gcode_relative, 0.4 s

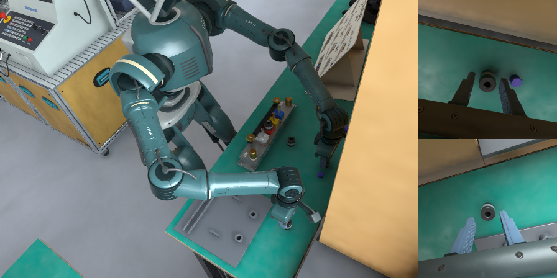R 538 -280 59, 0 0 -100, -11 -99 0, 43. L 575 -14 28, 0 0 -100, -11 -99 0, 42. Base. Camera 670 -676 961, -43 48 -76, 86 49 -17

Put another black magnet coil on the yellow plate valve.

T2 G91 G1 X-0.4 Y-0.3 Z-0.5 A0.0 B0.0 C0.0 S18.7
